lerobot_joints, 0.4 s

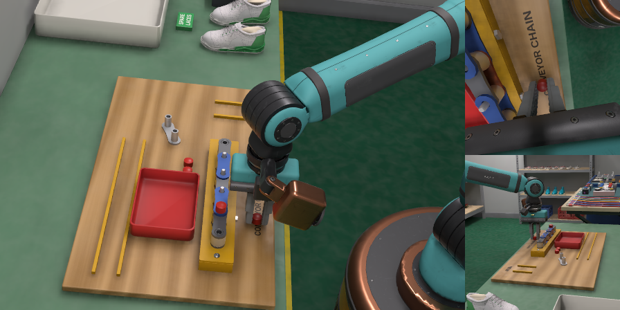R joints -6 1 106 0 73 -62, 654 61 35, 0 0 -100, -92 39 0, 17. Camera 1132 930 972, -33 -70 -63, -93 35 10
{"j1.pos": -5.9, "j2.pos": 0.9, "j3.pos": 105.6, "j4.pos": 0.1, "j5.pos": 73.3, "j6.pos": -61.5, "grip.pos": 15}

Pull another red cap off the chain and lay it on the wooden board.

{"j1.pos": -5.8, "j2.pos": 1.0, "j3.pos": 106.2, "j4.pos": 0.2, "j5.pos": 72.7, "j6.pos": -61.6, "grip.pos": 0}
